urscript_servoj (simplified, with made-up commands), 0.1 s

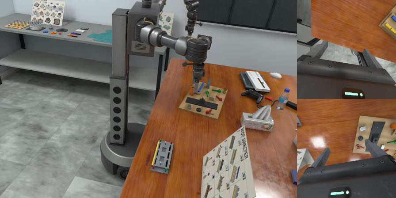R joints 93 46 -99 129 -84 -2 172, 411 -286 246, 0 0 -100, 0 100 0, 110. L joints -33 127 9 120 -50 13 139, 400 478 301, 0 0 -100, 0 -100 0, 110. Torso joints 810. Base. Camera 198 -1676 975, -4 85 -53, 99 9 7
right: servoj([1.6313, 0.8062, -1.7212, 2.2517, -1.4599, -0.0325, 3.0090])
right: rq_move(0)
left: servoj([-0.5768, 2.2160, 0.1616, 2.0969, -0.8751, 0.2221, 2.4229])
left: rq_move(0)
set_torso([0.810])
set_base([0.000, 0.000, 0.0000])

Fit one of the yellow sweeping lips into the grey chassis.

right: servoj([1.6308, 0.8068, -1.7213, 2.2521, -1.4598, -0.0334, 3.0088])
left: servoj([-0.5757, 2.2164, 0.1619, 2.0991, -0.8754, 0.2210, 2.4248])
set_base([0.000, 0.000, 0.1111])
